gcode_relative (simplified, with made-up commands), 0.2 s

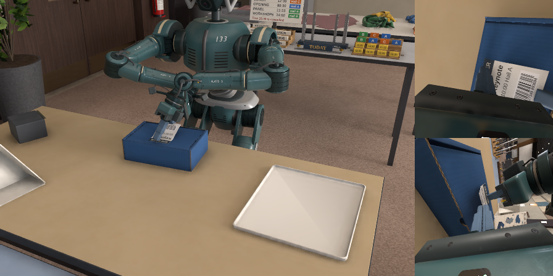R 430 -5 108, 94 6 -34, 34 2 94, 0. L 534 -6 98, 40 -33 -86, -92 -7 -40, 0. Base. Camera 1596 649 709, -82 -36 -45, -40 92 -1

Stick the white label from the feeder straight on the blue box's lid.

T1 G91 G1 X-0.3 Y0.0 Z-0.2 A0.0 B0.0 C0.0 S12.3
T2 G91 G1 X-0.3 Y-0.1 Z-1.8 A0.0 B0.0 C0.0 S0.1
